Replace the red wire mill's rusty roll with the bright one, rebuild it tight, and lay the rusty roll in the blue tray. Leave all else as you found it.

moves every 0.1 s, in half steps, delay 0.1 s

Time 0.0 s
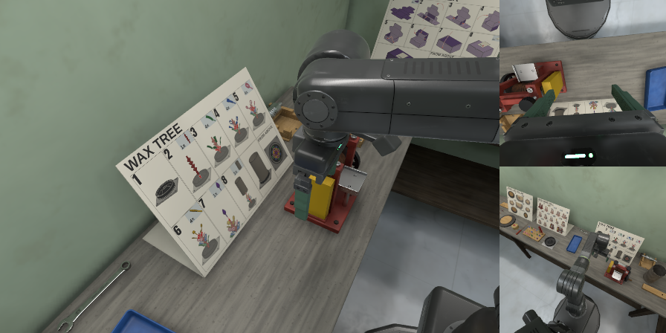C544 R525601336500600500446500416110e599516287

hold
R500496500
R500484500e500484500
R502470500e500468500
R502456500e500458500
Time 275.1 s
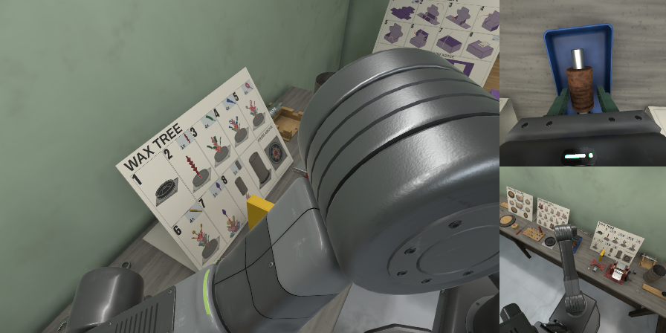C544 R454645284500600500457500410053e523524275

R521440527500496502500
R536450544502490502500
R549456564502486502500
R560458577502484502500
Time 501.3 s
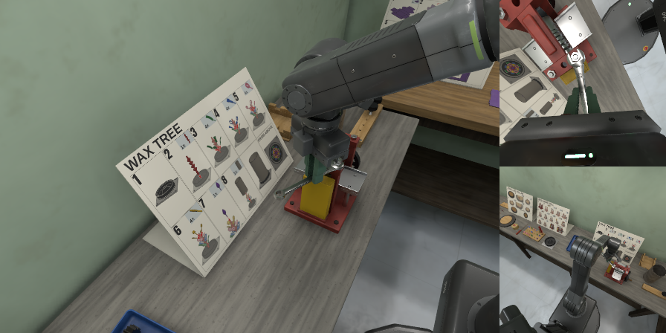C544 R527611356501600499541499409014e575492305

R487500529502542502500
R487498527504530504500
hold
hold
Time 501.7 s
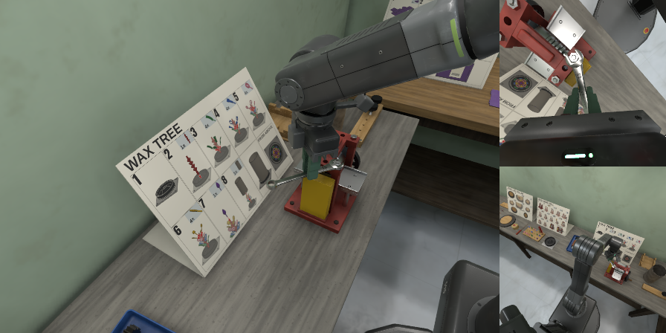C544 R526611358501600499524498403014e573493307

hold
R498498502504484504500
R500498492504468504500
R493498484502476502500
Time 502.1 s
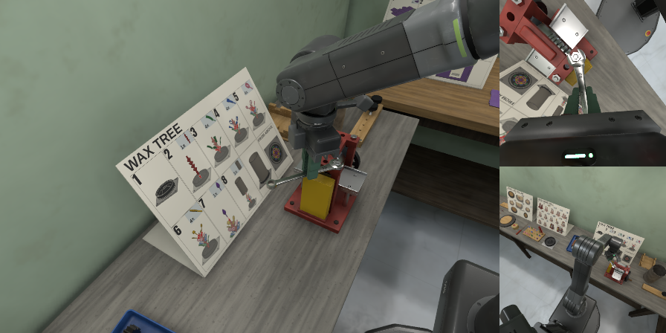C544 R526611358500600500532500405013e574493306

R483498481
R479492483500496500500
R483482487500498500500
R492472502500506500500
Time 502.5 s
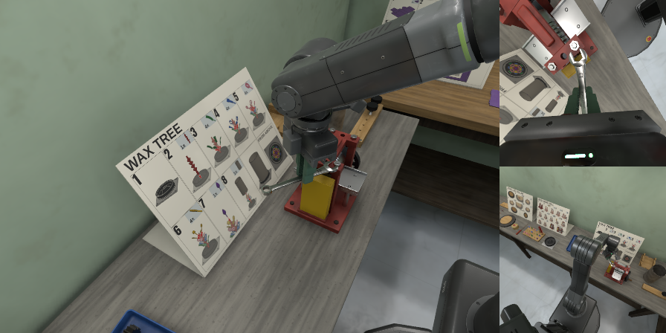C544 R522610354500600500539500408013e574492304

R501468520500514500500
R505472552500530500500
R508478580500546500500
R509486598500556500500
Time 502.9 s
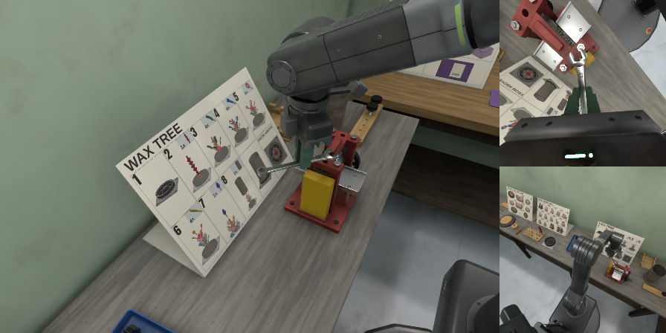C544 R522603364500600500519500402013e574493307

R510490606500562500500
R510496608500564500500
R510502606502562500500
R509508600502558500500
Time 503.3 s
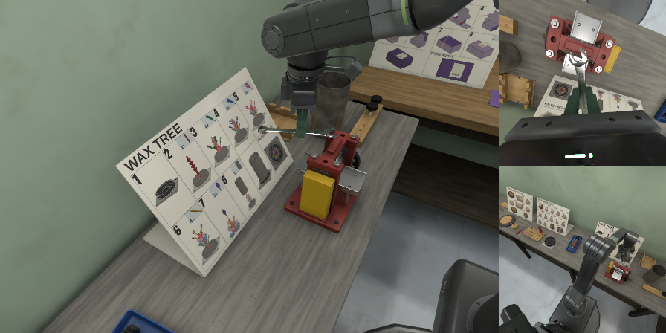C544 R524603387500600500473500404013e569499320

R509512592502554500500
R508520568502540500500
R506526540502524500500
R503528514
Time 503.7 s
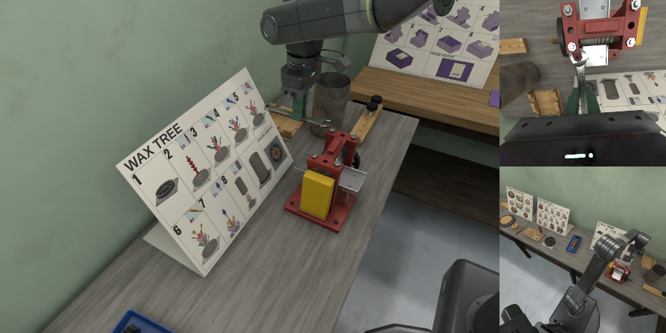C544 R526607403501600500445500416013e565505331

R500524502500502502500
R500514498
R502504498500500500500
hold
